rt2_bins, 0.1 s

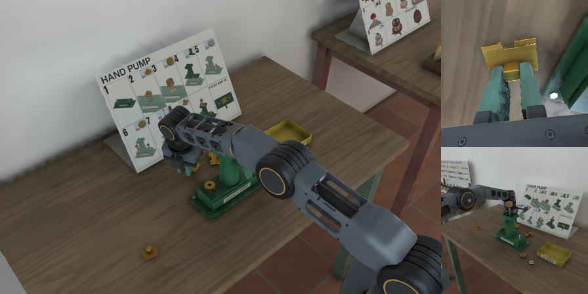R 683 -192 59, 2 -17 -99, -99 -13 0, 15. Camera 161 577 1009, 34 -64 -69, -88 -47 0

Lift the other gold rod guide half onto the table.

0 128 128 122 128 128 129 254
